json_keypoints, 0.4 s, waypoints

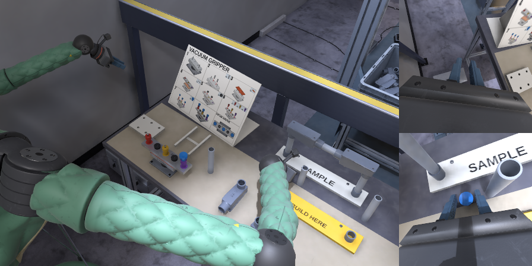R 781 -680 32, 65 -19 -74, -29 -96 0, 42. L 898 220 157, 55 -45 -70, -62 -78 1, 19. Camera -143 -794 1153, 60 34 -72, 49 -87 0
{"right": {"points": [703.3, -657.0, 120.2, 789.8, -650.4, 31.7, 772.1, -709.9, 31.7]}, "left": {"points": [831.7, 274.1, 241.3, 885.9, 204.8, 157.3, 910.5, 235.6, 157.1]}}

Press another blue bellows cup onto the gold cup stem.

{"right": {"points": [702.9, -657.7, 112.9, 789.3, -651.1, 24.3, 771.5, -710.6, 24.3]}, "left": {"points": [830.8, 274.1, 242.1, 885.1, 204.8, 158.2, 909.7, 235.6, 157.9]}}
